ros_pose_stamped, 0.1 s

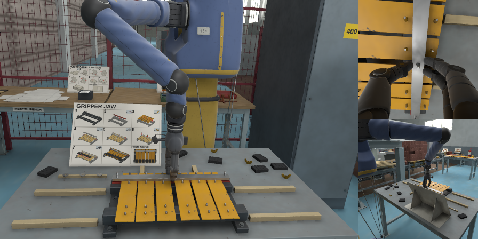R 739 -289 84, -1 -1 -100, -100 7 1, 23, tips 0 -24 176, 15 22 178, -15 22 177. Base. Camera 1698 -451 607, -94 17 -30, 17 98 5
pose: {position: {x: 0.7390, y: -0.2890, z: 0.0843}, orientation: {x: 0.682, y: -0.731, z: 0.000, w: 0.006}}
gripper: {position: 0.0233}
thumb: {thumb_x: 0.0000, thumb_y: -0.0236, thumb_z: 0.1762}
index: {index_x: 0.0152, index_y: 0.0222, index_z: 0.1780}
middle: {middle_x: -0.0152, middle_y: 0.0223, middle_z: 0.1770}
base: {forward: 0.0000, left: 0.0000, turn_left: 0.000}

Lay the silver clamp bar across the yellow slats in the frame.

pose: {position: {x: 0.7382, y: -0.2896, z: 0.0801}, orientation: {x: 0.682, y: -0.731, z: -0.001, w: 0.006}}
gripper: {position: 0.0259}
thumb: {thumb_x: 0.0000, thumb_y: -0.0266, thumb_z: 0.1772}
index: {index_x: 0.0152, index_y: 0.0242, index_z: 0.1780}
middle: {middle_x: -0.0152, middle_y: 0.0243, middle_z: 0.1780}
